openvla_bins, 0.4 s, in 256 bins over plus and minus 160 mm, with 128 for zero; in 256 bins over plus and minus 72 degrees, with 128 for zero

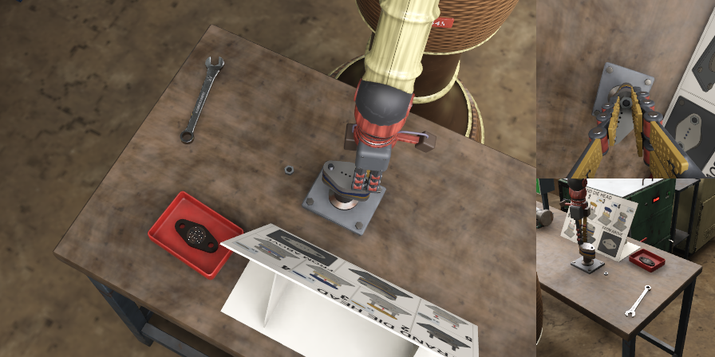R 173 -2 1344, 2 41 91, -14 90 -41, 16. Camera 1356, -2 -42 -91

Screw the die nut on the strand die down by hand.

128 129 128 130 163 205 20
